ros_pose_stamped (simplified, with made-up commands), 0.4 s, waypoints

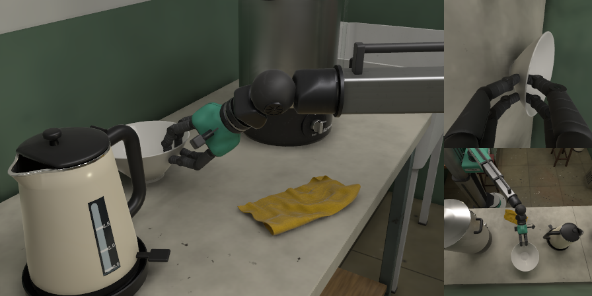R 490 -871 72, 7 -78 -62, 5 -61 79, 0, tips 19 -2 145, 18 12 145, -18 11 145, -18 -3 145. Camera 1111 -346 479, -74 -51 -44, -55 83 -3
pose: {position: {x: 0.4895, y: -0.8713, z: 0.0717}, orientation: {x: 0.898, y: 0.038, z: 0.021, w: 0.437}}
gripper: {position: 0.0000}
thumb: {thumb_x: 0.0187, thumb_y: -0.0020, thumb_z: 0.1453}
index: {index_x: 0.0184, index_y: 0.0117, index_z: 0.1454}
middle: {middle_x: -0.0184, middle_y: 0.0115, middle_z: 0.1454}
ring: {ring_x: -0.0184, ring_y: -0.0032, ring_z: 0.1446}

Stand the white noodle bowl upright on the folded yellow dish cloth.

pose: {position: {x: 0.4889, y: -0.8680, z: 0.1079}, orientation: {x: 0.859, y: 0.035, z: 0.026, w: 0.509}}
thumb: {thumb_x: 0.0185, thumb_y: 0.0193, thumb_z: 0.1317}
index: {index_x: 0.0184, index_y: -0.0219, index_z: 0.1247}
middle: {middle_x: -0.0184, middle_y: -0.0220, middle_z: 0.1249}
ring: {ring_x: -0.0184, ring_y: 0.0254, ring_z: 0.1254}
